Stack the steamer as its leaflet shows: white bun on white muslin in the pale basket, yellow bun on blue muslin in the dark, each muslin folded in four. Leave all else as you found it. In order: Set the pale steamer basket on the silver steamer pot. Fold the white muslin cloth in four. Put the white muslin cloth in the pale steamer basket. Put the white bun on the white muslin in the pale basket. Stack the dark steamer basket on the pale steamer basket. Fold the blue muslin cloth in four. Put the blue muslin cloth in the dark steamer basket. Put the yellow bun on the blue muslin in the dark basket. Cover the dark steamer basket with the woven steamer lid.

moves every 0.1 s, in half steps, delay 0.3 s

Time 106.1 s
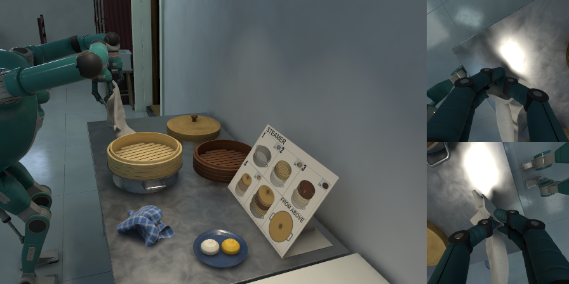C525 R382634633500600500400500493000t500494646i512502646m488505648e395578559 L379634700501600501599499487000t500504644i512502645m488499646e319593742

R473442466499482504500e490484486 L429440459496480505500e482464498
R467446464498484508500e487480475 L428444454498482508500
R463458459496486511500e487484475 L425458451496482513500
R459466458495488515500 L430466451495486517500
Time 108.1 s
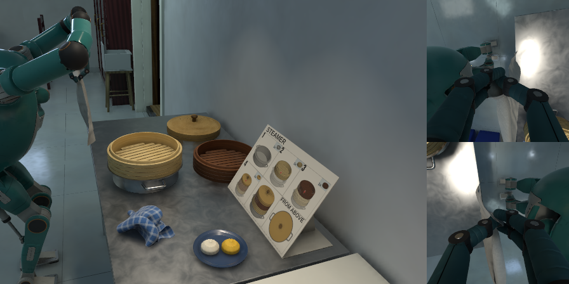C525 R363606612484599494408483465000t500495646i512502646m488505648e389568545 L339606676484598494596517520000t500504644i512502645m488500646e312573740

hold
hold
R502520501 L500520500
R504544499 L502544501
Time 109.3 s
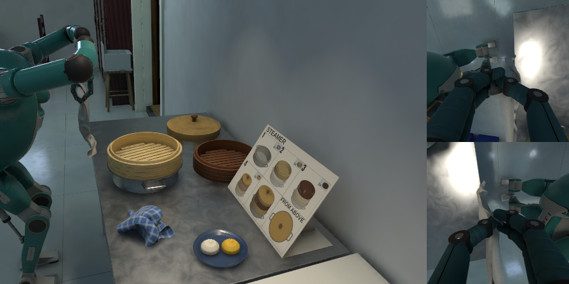C525 R365632612484598494408482465000t500495646i512502646m488505648e393578543 L341632677484598494596517520000t500504644i512502645m488500646e312584744

R537600510504500489500 L533598515503500490500
R548596513505500485500 L542594520504500487500
R557586518505500483500 L555586524507500483500
R569576522506500481500 L565578527508500482500
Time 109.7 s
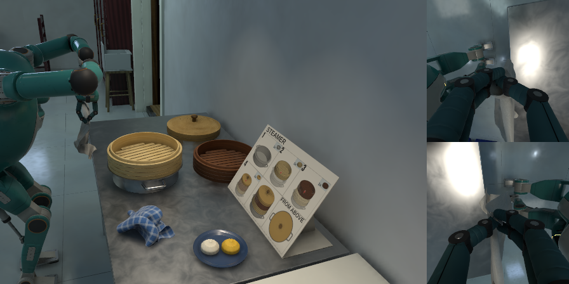C525 R369655613485599494408484465000t500495646i512502646m488505648e396591544 L344655678485599494597516520000t500504644i512502645m488500646e313595745

R580560525506500481500 L576562532508500482500m500519489
R589544530506500481500 L587544536508500482500
R599526533506500481500 L594526540508500482500e518508489
R603512533506502481500 L598512541508500482500
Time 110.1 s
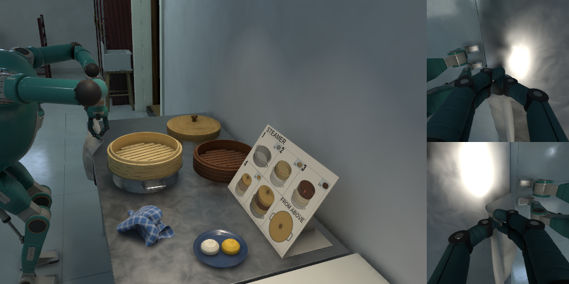C525 R381674618496600499407496464000t500495646i512502646m488505648e398601546 L356674683496600498598504520000t500504644i512502645m488500646e316606745

R602504534506502481500e504500526 L602504543508498482500
R604504535506500481500e504500526 L602506543508498482500
R604502535506500481500e504504528 L600504542507500483500
R603502533505500483500 L600504542507500483500
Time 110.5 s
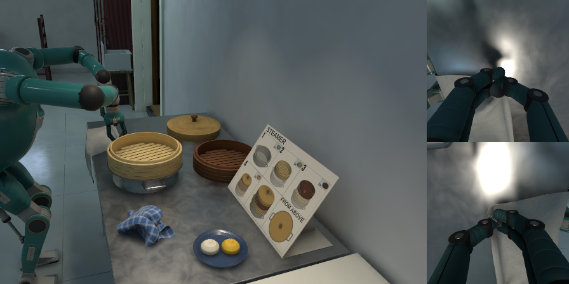C525 R401681625509600504407510464000t500495646i512502646m488505648e398606550 L376681691509600503598491520000t500504644i512502645m488500646e320609742

R603502533505502483500 L602504543508498482500
R601504532505502483500 L598506541507498483500
R595506530505500485500 L590508539507498485500
R586510527504500487500 L581510536506498487500
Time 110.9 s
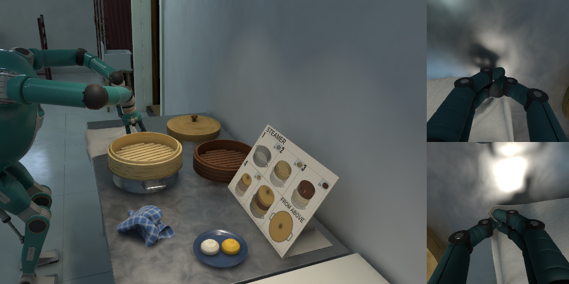C525 R423683634521597508409523465000t500495646i512502646m488505648e399607557 L399683699521598507596478519000t500504644i512502645m488500646e326612737

R575514522504502489500 L569514532506500489500
R564518518503502490500 L560518529504500493500
R551516512 L549516524504498495500
R539512508501502496500 L536512520
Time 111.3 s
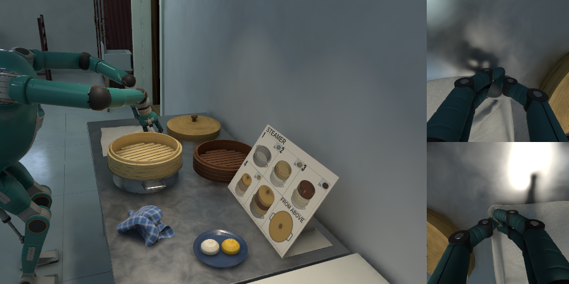C525 R443685642530595512412533466000t500495646i512502646m488505648e399611567 L418685706531595511593468518000t500503644i512502645m488500646e334615730

R524506503 L519506514501498496500
L506500508
R506496495499500497500
hold
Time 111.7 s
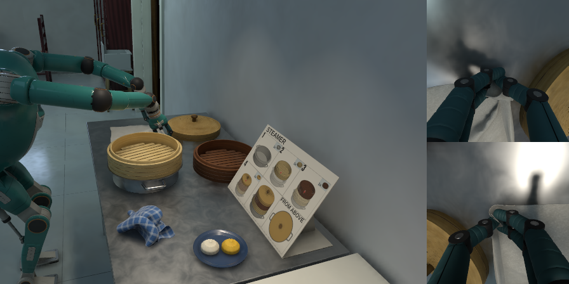C525 R454689646534593513413537467000t500495646i512502646m488505648e398616575 L429689710534593512592464517000t500503644i512502645m488500646e339619723

hold
hold
R495498496t500527483i500483490m500477487 L494498500t500479487i500516490m500518489
R489498496500502500500t500512491i500496495m500491493 L489498494t500492494i500502496m500505495
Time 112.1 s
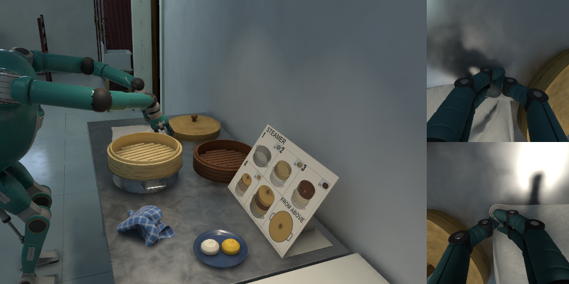C525 R455689646535593514414537466000t500495646i512502646m488505648e398616575 L430689711535593512591463518000t500503644i512502645m488500646e339619723

R493498496t500489498i500516500m500512498 L492498498t500514501i500487500m500484500
R499496497t500478500i500520501m500519499 Lt500525502i500473502m500477501
Rt500473501i500526501m500525500 Lt500527503i500477502m500475501
Rt500482501i500518501m500517501 Lt500518501i500480501m500479501
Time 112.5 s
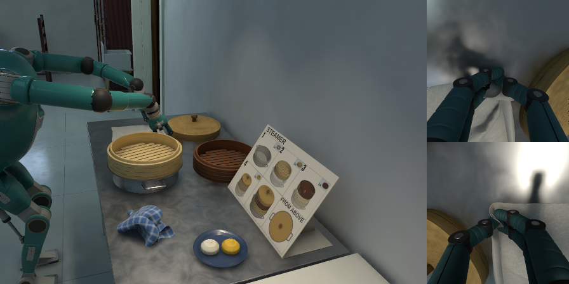C525 R453689646535593514414538467000t500495645i512503645m488506647e398616574 L429689710535593513591463518000t500503643i512500645m488499645e338619724

Rt500493500i500509500 Lt500507500i500488500m500481501
Li500490500m500483501
Ri500502501 Li500491501m500485502
L498508499m500486502
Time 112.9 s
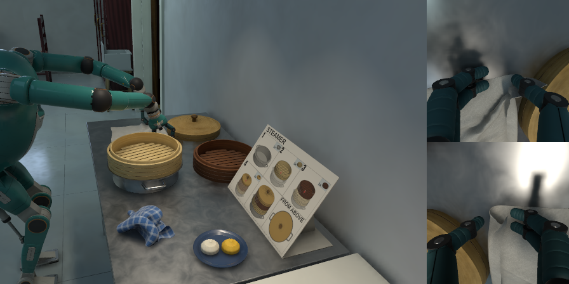C525 R453689645535593513413538467039t500471645i512526646m488527646e398615574 L429688710535593513591463518033t500529645i512479646m488480645e338619724

Li500494501
Rm500502501 Li500494501m500487503
Ri500503501
Rm500503501
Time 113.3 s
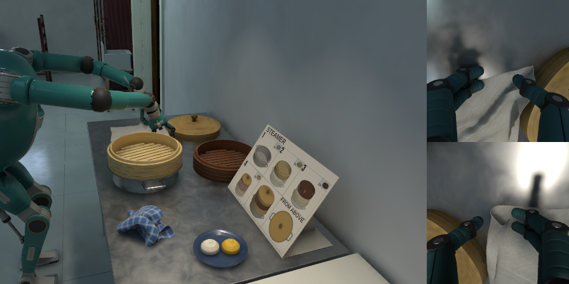C525 R453688645535593513413537467042t500469645i512528646m488528646e398615574 L429688710535593513591463518042t500531645i512471646m488471644e338619724

Li500495502m500488504
R499496502t500498500i500505500m500505500 L498504499t500501500i500494501m500486503
R501478503i500506500 L498486499i500494501m500486503
R495456503m500504500 L493464502501500503500i500495501m500486502
R474438509499500504500i500500499m500499500 L478442504499498504500t500501500i500502500
R447436515496502511500i500498500e502454501 L451436508495496509500i500504499m500506499e473454538
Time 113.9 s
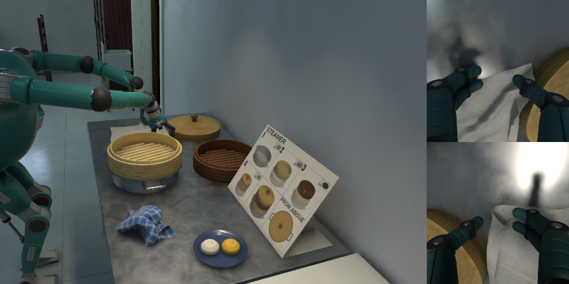C525 R453688646535593513413537467043t500469645i512529647m488530647e398615574 L429687710535593513591463518045t500531645i512468647m488470646e338618724

R417450524495502517500 L422450513491496514500m500511498
R396464530493502521500 L404462520490494520500
R387468532493502523500 L397466520491492522500i500501500m500506499
R387466532493502521500 L396466517491492522500i500501500
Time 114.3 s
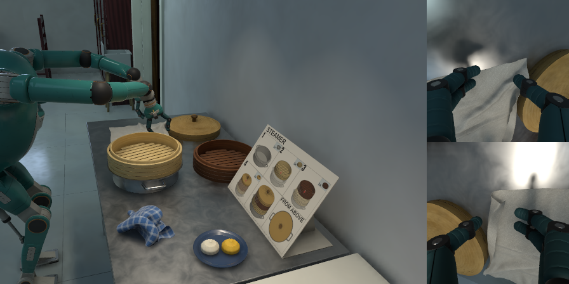C525 R444675648530595511411532467047t500468645i512532646m488532647e399608573 L421675711530595512593468520051t500532645i512467647m488460648e335611730

R387468532491502522500 L396468517489494522500
R392470531491502522500 L400468519489494522500
R406474527494502519500 L411474516491494520500
R424478522495500515500 L429478511495494517500
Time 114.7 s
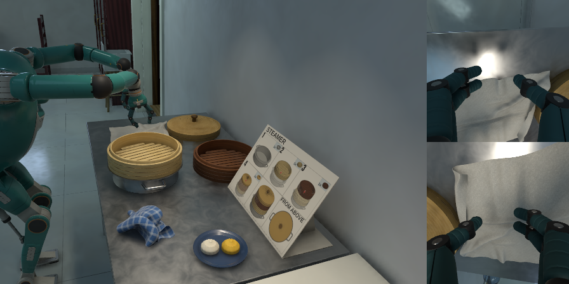C525 R419668654515599506407516467047t500468645i512531647m488531647e399602576 L398668715515599506595484527047t500532645i512468646m488468646e322605741

R445484516496500511500 L449484509496496513500
R465490510498502508500 L467490506498498508500
hold
R497500501499500502500 L498500499499500502500
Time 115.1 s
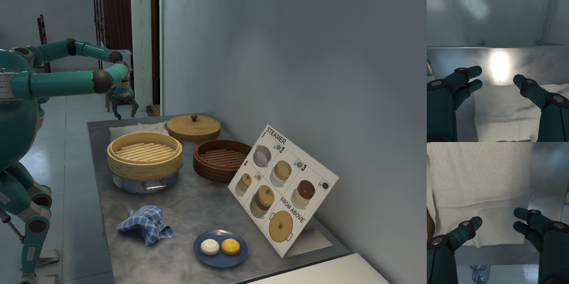C525 R400662659503600501406503467047t500468645i512531647m488531647e397600583 L380662718503600501595497532046t500532645i512469646m488468646e311600747

hold
L500500500
hold
hold
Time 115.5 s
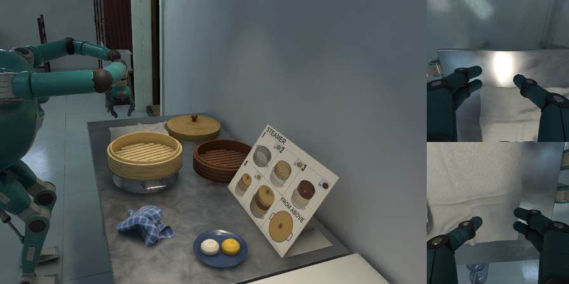C525 R397661660500600500405500468047t500468645i512531647m488531647e397600585 L377661719500600500595500532046t500532645i512469646m488468646e308599748

B503497500
B508491500
B514484499
B520478499
B525473499
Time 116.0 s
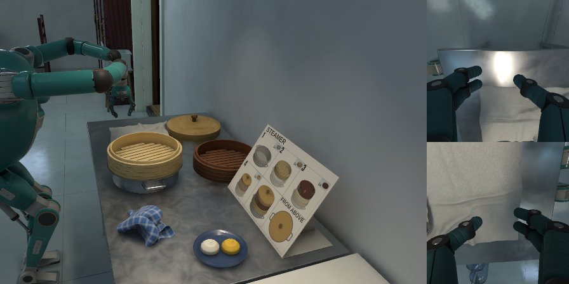C525 R397661660500600500405500468047t500468645i512531647m488531647e397600585 L377661718500600500595500532046t500532645i512469646m488468646e308599748

B528469498
B529468498
B529468499
B528469499
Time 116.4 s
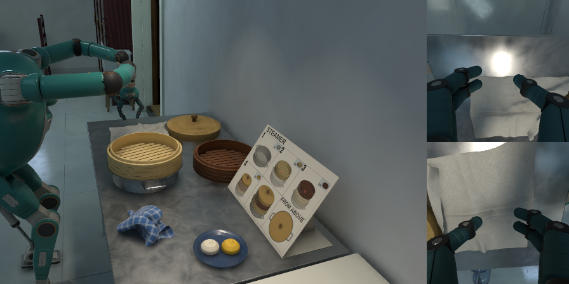C525 R410661653500600500405500468047t500468645i512531647m488531647e408600579 L390661712500600500595500532046t500532645i512469646m488468646e320599743

B525472498
B521477499
B516483499
B509489500
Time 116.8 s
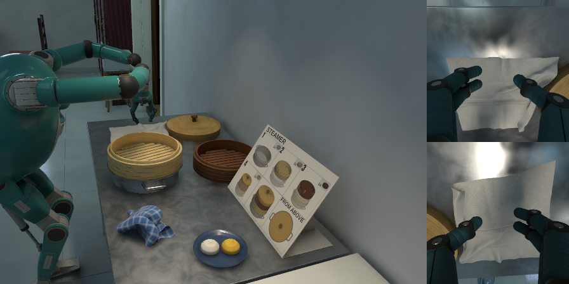C525 R428661643500600500405500469047t500468645i512531647m488531647e425600570 L408661702500600500595500531046t500532645i512469646m488468646e337599734

hold
hold
hold
hold
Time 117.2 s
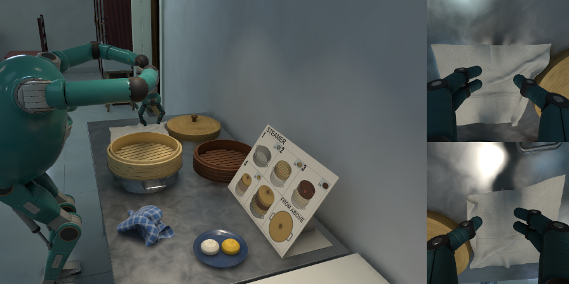C525 R436661639500600500405500469047t500468645i512531647m488531647e435600564 L417661698500600500595500531046t500532645i512469646m488468646e348599728

hold
hold
hold
R500502500 L500502500
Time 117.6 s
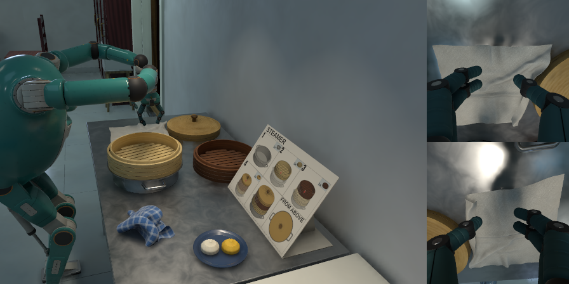C525 R435661639500600500405500469047t500468645i512531647m488531647e435600564 L416661698500600500595500531046t500532645i512469646m488468646e347599728

R498518499 L497516501
R497536497 L494534500
R495556496500498500500 L491554501500498500500
R495572496 L489568503
R492578498500498500500 L487576502
